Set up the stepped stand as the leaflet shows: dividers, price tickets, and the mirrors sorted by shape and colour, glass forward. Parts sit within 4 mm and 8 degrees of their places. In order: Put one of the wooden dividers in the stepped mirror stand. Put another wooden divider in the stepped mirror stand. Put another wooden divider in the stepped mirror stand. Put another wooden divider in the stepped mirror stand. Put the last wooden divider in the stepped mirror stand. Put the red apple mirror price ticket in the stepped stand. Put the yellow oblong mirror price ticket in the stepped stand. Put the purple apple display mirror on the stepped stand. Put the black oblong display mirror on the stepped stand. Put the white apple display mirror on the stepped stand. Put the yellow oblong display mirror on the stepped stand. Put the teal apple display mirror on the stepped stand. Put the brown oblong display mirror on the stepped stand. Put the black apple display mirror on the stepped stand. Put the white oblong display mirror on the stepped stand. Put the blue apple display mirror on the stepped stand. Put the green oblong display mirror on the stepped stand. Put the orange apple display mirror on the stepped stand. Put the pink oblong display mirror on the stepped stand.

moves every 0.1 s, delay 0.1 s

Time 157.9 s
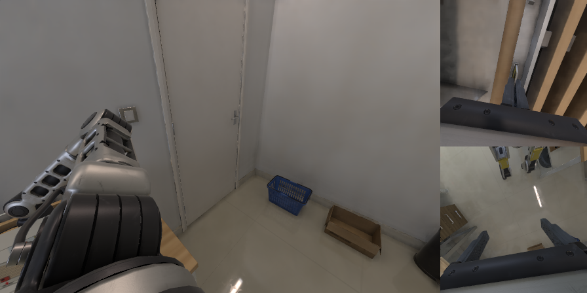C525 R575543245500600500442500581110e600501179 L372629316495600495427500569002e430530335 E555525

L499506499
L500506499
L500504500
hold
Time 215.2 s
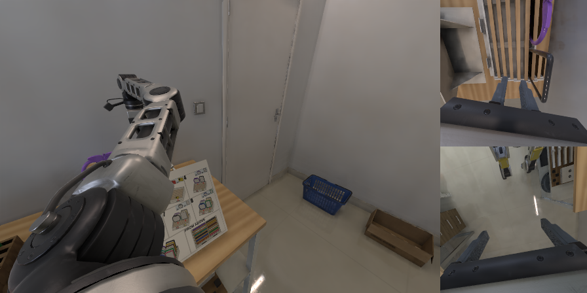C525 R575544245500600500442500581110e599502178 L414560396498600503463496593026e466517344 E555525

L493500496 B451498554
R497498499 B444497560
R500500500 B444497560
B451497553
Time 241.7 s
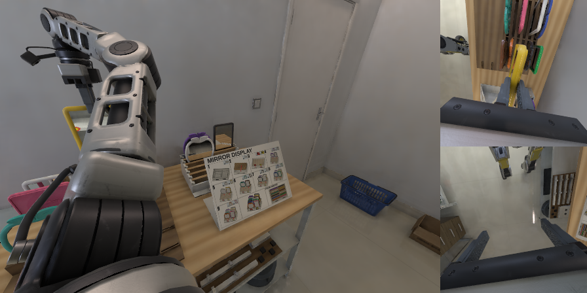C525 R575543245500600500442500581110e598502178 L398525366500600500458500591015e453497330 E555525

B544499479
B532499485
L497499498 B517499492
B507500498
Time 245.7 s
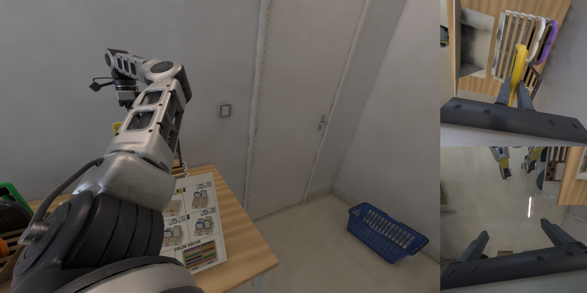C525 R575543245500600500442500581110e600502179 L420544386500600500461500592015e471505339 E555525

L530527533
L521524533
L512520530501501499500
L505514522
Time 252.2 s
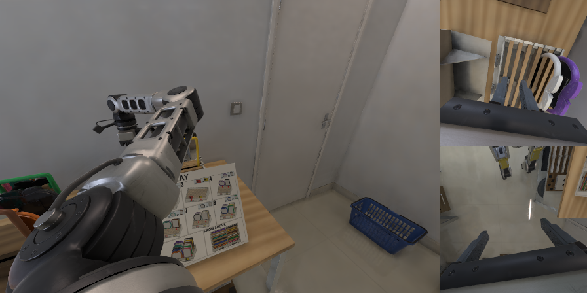C525 R575543245500600500442500581110e603502181 L413576378500600500463500593026e479517345 E555525

B434500498
B432500498
B430500498
B428500498
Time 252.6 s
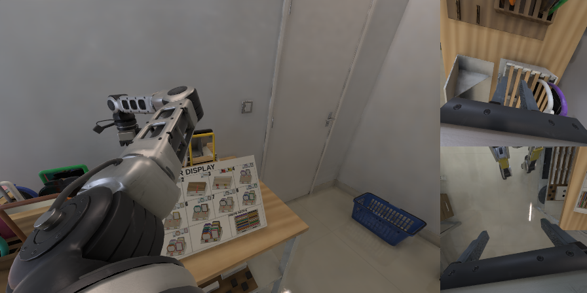C525 R575543245500600500442500581110e603502181 L413576378500600500463500593026e480517346 E555525

B427501497
B427501497
B428500498
B430500498
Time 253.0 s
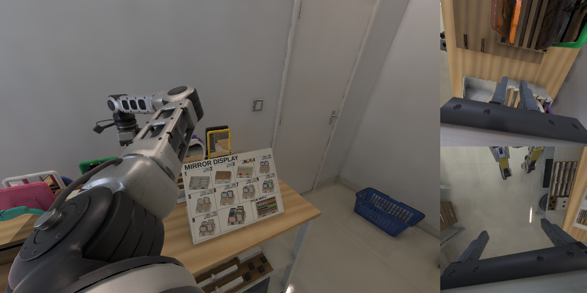C525 R575543245500600500442500581110e604502181 L413576378500600500463500593026e480517346 E555525

B433500498
B437500498
B441500498
B446500498
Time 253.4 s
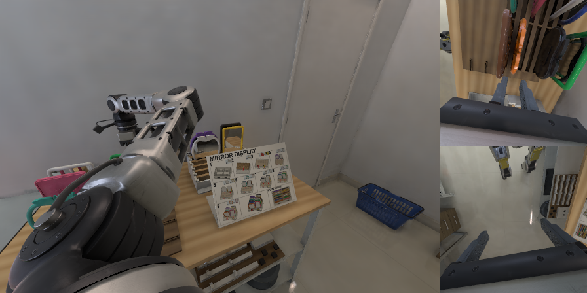C525 R575543245500600500442500581110e603502181 L413576378500600500463500593026e479517346 E555525

B451500499
B457500499
B463500499
B470500499
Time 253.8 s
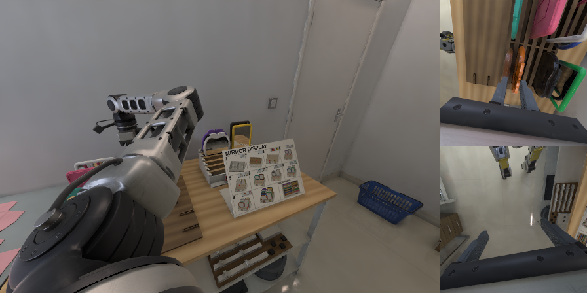C525 R575543245500600500442500581110e602502180 L413576378500600500463500593026e478517345 E555525

B478500499
B485500499
hold
hold
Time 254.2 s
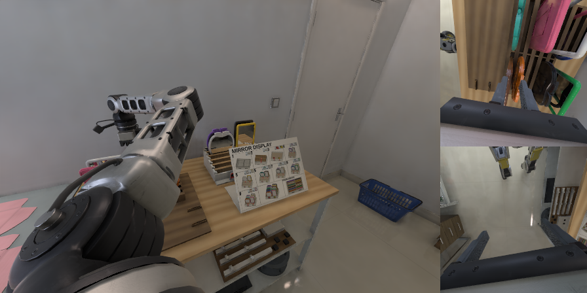C525 R575543245500600500442500581110e601502179 L413576378500600500463500593026e477517344 E555525

hold
hold
hold
L491500495
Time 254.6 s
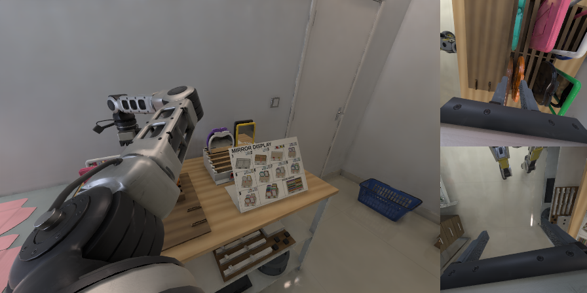C525 R575543245500600500442500581110e600502179 L413576378500600500463500593026e477517344 E555525

L482501489500499500500
L470501483
L462501479500499500500
L459501476500498500500
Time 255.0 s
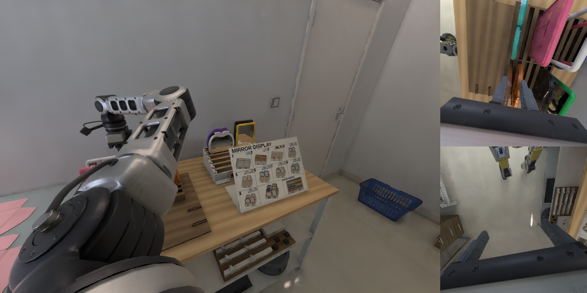C525 R575543245500600500442500581110e600502179 L404576373500600500462500592026e472517344 E555525

L459501476500498500496
L464501479500498500500
L470501483
L478501488
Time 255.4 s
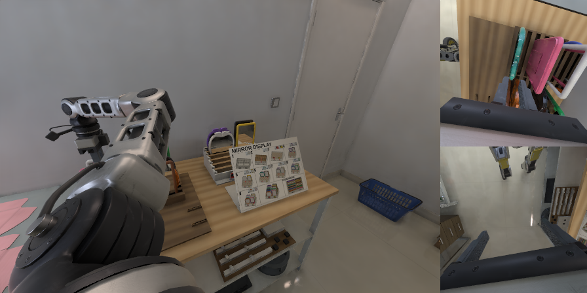C525 R575543245500600500442500581110e600502179 L388576363500600500459500591022e458518343 E555525

L485500491
L493500496
L498500499
hold
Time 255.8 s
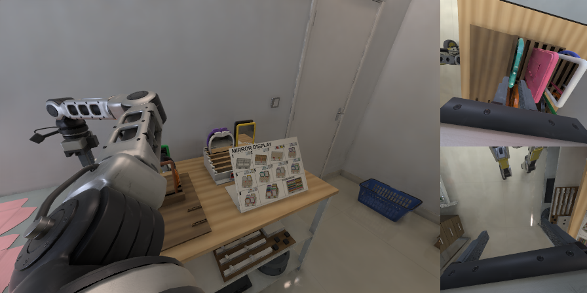C525 R575543245500600500442500581110e600502179 L382576360500600500459500591022e452520342 E555525

L500500500
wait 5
L500500501
hold
hold
hold
L499508502
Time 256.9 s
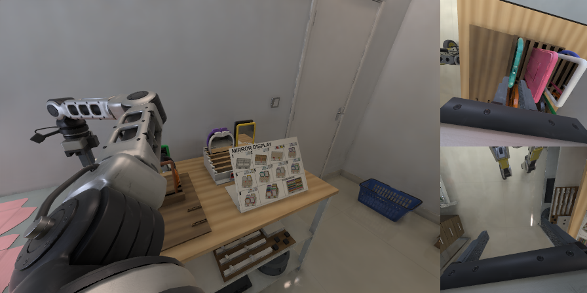C525 R575543245500600500442500581110e600502179 L383577360500600500459500591022e452520342 E555525

L497517504
L497524503
L499526501
L500526499
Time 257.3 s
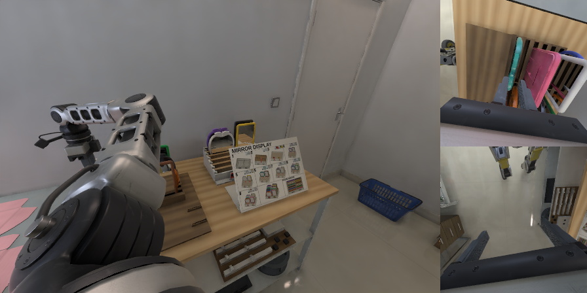C525 R575543245500600500442500581110e600502179 L382583362500600500459500591022e451522342 E555525

L500526500
L500526500
L500525500
L500520500
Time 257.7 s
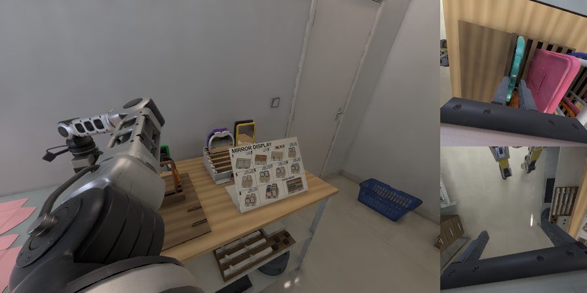C525 R575543245500600500442500581110e600502179 L382594361500600500459500591022e450524343 E555525

L501514500
L500507500
hold
L500500500
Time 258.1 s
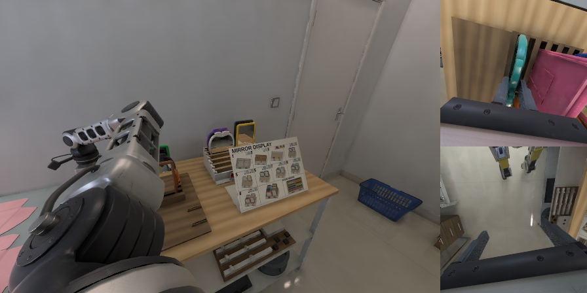C525 R575543245500600500442500581110e600502179 L382601361500600500459500591022e448526343 E555525

L500500500500500500478
hold
hold
hold
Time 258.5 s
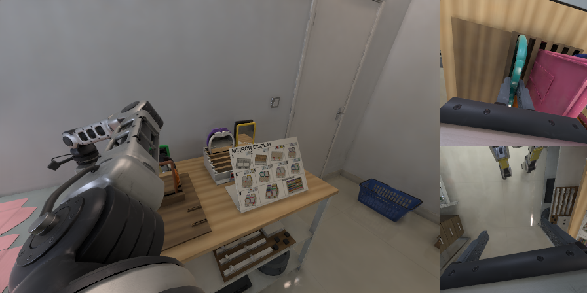C525 R575543245500600500442500581110e600502179 L382601361500600500459500591015e448526343 E555525

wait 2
L500489500
L500476500
L501465500
L503461499
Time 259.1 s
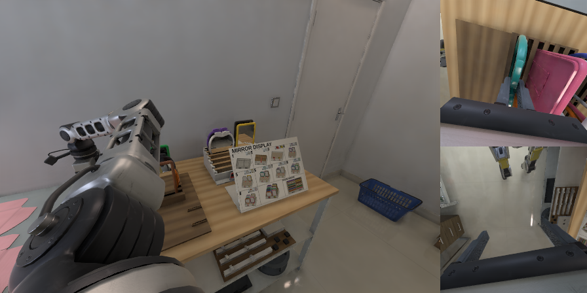C525 R575543245500600500442500581110e600502179 L382594361500600500459500591015e449525343 E555525

L509468495
L517479491
L528489483
L538496476
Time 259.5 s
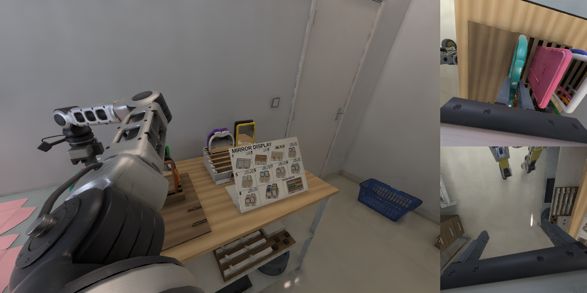C525 R575543245500600500442500581110e600502179 L387582359500600500459500591015e455520343 E555525

L545499472
L548500472
L547500476
L544500482
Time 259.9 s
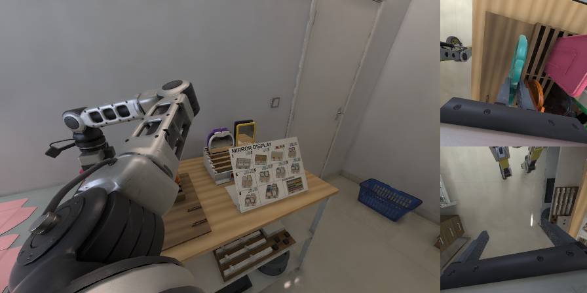C525 R575543245500600500442500581110e600502179 L406582348500600501459499591015e474514343 E555525

L536500489
L527500493
L514500497
hold
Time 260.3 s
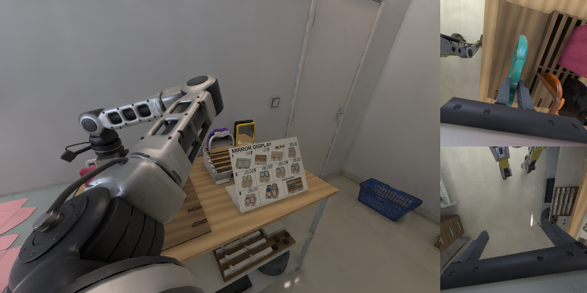C525 R575543245500600500442500581110e600502179 L420582343500600500459500591015e490511339 E555525

L500500500
hold
B501500500
B506500502
B514500504
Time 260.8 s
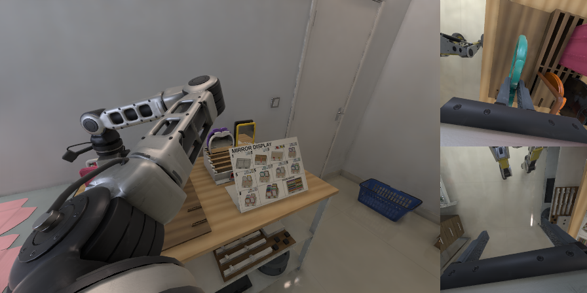C525 R575543245500600500442500581110e600502179 L420582343500600500459500591015e491511339 E555525

B525500507
B535500511
B544501514
L501500501 B551501516
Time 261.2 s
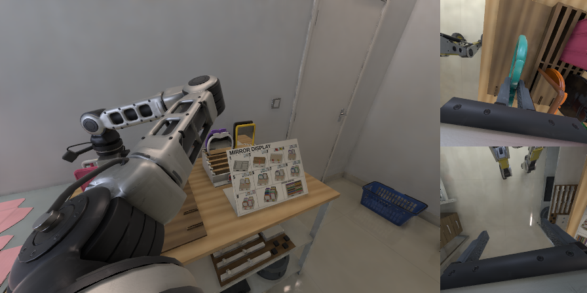C525 R575543245500600500442500581110e600502179 L420582343500600500459500591015e491511339 E555525

B558501517
B563501519
B567501521
L500500500 B568501521
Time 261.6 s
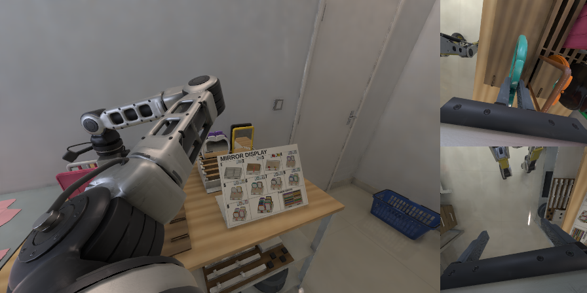C525 R575543245500600500442500581110e600502179 L420582343500600500459500591015e491511339 E555525

B569501521
B568502521
B565502520
B561501519
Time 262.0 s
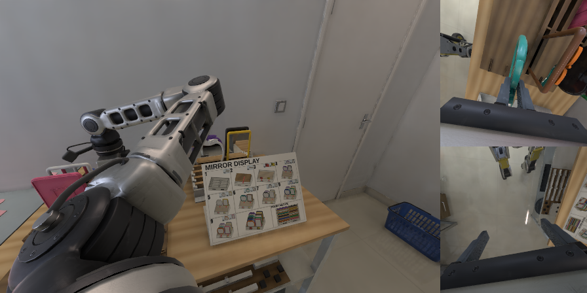C525 R575543245500600500442500581110e600502179 L420582343500600500459500591015e490511339 E555525

B555501517
B548501515
B540500512
B531500510
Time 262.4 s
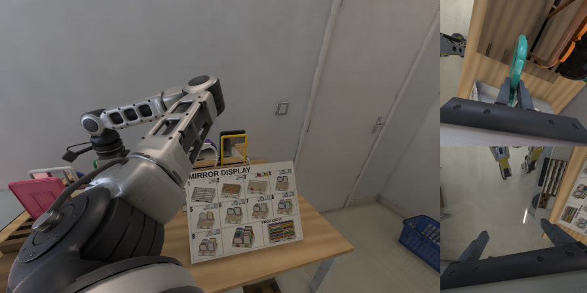C525 R575543245500600500441500581110e600502179 L420582343500600500459500591015e490511339 E555525

B521500507
B510500503
hold
hold
